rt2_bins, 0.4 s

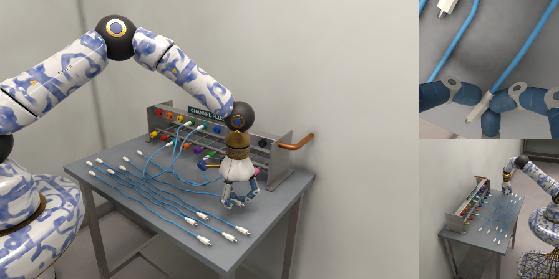R 500 -295 31, 0 1 -100, 100 8 1, 8, tips 0 -16 132, 5 5 130, -9 7 130. Base. Camera -45 -648 511, 71 58 -41, 63 -78 0

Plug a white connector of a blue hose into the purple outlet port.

0 124 158 175 135 115 173 255 128 128 128 128 128 128 128 128 128 128 128 128
